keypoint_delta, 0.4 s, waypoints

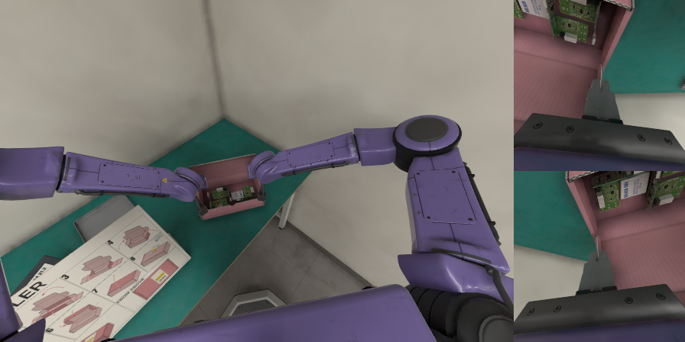R 1 574 451, -13 81 57, -98 -2 -20, 2. L -228 574 390, -18 81 56, -94 2 -33, 2. Base. Head -9 52. Camera 1536, 0 78 62, 100 0 0

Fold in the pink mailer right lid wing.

R514584439481428564490426566 L522583441484427564475425562 B500500500
